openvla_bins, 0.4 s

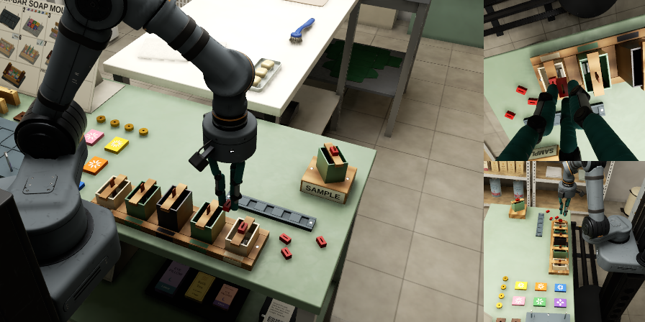R -24 80 1001, -1 77 64, -100 4 -7, 17. Base. Camera 847, 3 -77 -63

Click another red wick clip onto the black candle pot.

63 98 156 127 123 125 0 128 128 128
